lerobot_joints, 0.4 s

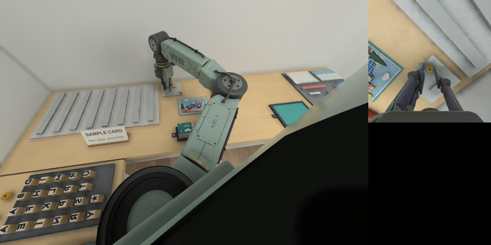R joints 68 95 -85 82 94 -96 -94, 747 -267 845, 0 0 -100, 95 31 0, 24. Torso joints 606. Base. Head -33 55. Camera 216 -39 1324, 47 -31 -82, -55 -83 0
{"j1.pos": 68.2, "j2.pos": 94.5, "j3.pos": -85.3, "j4.pos": 81.9, "j5.pos": 93.9, "j6.pos": -95.5, "j7.pos": -94.0, "grip.pos": 20, "t1.pos": 605.8, "forward.pos": 0.0, "left.pos": 0.0, "turn_left.pos": 0.0, "pan.pos": -33.4, "tilt.pos": 55.4}

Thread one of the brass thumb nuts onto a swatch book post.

{"j1.pos": 68.0, "j2.pos": 93.8, "j3.pos": -85.8, "j4.pos": 81.9, "j5.pos": 93.2, "j6.pos": -95.0, "j7.pos": -94.0, "grip.pos": 20, "t1.pos": 605.8, "forward.pos": 0.2, "left.pos": -0.1, "turn_left.pos": 0.0, "pan.pos": -33.4, "tilt.pos": 55.4}
